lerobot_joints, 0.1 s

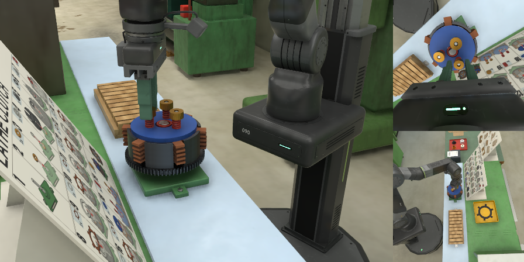R joints -12 35 73 0 72 -117, 593 42 140, 0 0 -100, 79 62 0, 31. Torso joints 390. Base. Camera 1024 593 429, -64 -64 -43, -71 70 0
{"j1.pos": -11.5, "j2.pos": 34.6, "j3.pos": 73.5, "j4.pos": -0.1, "j5.pos": 72.0, "j6.pos": -116.5, "grip.pos": 28, "t1.pos": 390.4, "forward.pos": 0.0, "left.pos": 0.0, "turn_left.pos": 0.0}

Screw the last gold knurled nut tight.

{"j1.pos": -11.6, "j2.pos": 34.5, "j3.pos": 73.5, "j4.pos": -0.1, "j5.pos": 72.0, "j6.pos": -146.7, "grip.pos": 28, "t1.pos": 390.4, "forward.pos": 0.1, "left.pos": 0.0, "turn_left.pos": 0.0}
